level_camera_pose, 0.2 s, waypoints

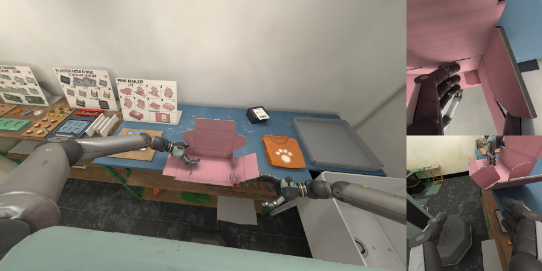R 282 674 234, -91 39 12, 16 6 99, 105, tips 0 -62 145, 23 61 147, 0 61 147, -23 61 147. L -39 677 436, 87 49 -1, 15 -26 95, 52, tips 0 36 145, 23 -34 146, 0 -34 146, -23 -34 147. Base. Head 6 49. Camera 1540, 0 76 66, 100 0 0
R571669308409539512516506599105t500500500i500500500m500500500r500500500 L490669359587549499515474595052t500500500i500500500m500500500r500500500 B500500500 E500500

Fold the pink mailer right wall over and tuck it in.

R557661317404519520512463592105 L490671359587550500515474596050t500497499i500493501m500500501 E501500
